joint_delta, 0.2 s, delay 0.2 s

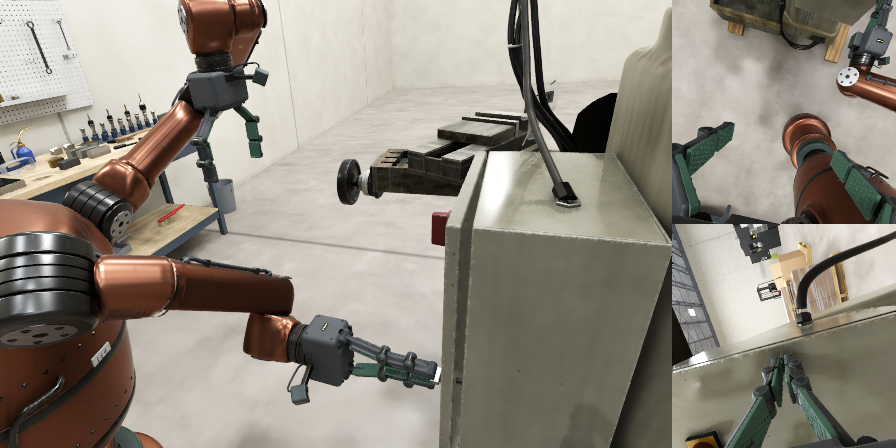R joints 122 2 -115 73 -150 80 38, 776 164 970, 100 -1 0, 0 0 -100, 6. L joints 160 99 -113 104 -55 115 -143, 372 352 1202, 0 0 -100, 0 -100 0, 138. Torso joints 276. Camera 860 -261 1431, -38 81 -44, 92 38 -9

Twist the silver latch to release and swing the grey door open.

R540479531599530592528494 L500501500502500500501500
